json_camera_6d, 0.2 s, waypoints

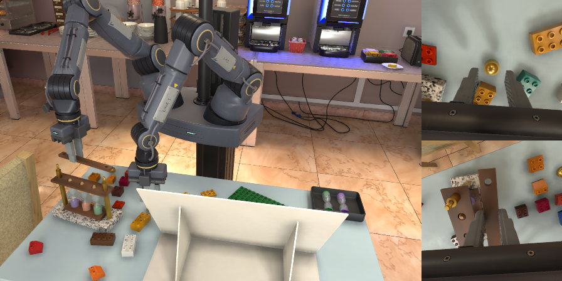R -417 48 1065, -3 88 48, 40 -43 81, 19. L -195 182 1095, -3 88 48, 100 6 -5, 38. Base. Camera 742, 3 -88 -48
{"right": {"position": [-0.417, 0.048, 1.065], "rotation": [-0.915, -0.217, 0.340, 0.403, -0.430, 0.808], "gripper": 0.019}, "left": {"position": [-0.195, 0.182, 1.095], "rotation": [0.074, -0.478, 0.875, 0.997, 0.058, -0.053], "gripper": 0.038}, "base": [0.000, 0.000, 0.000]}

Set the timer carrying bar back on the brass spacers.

{"right": {"position": [-0.407, 0.044, 1.029], "rotation": [-0.930, -0.201, 0.309, 0.368, -0.439, 0.820], "gripper": 0.000}, "left": {"position": [-0.195, 0.182, 1.095], "rotation": [0.074, -0.477, 0.875, 0.997, 0.058, -0.053], "gripper": 0.038}, "base": [0.000, 0.000, 0.000]}
